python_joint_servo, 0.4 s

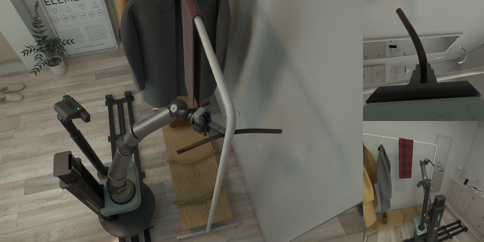R joints -25 18 -43 37 -51 49 -45, 577 -156 1185, 62 -77 17, -9 15 98, 15. Torso joints 160. Base. Camera 354 -625 2085, 8 52 -85, 98 -20 -4
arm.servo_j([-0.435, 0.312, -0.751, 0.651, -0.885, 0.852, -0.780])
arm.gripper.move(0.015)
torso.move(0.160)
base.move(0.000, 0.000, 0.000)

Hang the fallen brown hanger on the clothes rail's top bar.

arm.servo_j([-0.391, 0.336, -0.736, 0.591, -0.842, 0.859, -0.812])
arm.gripper.move(0.000)
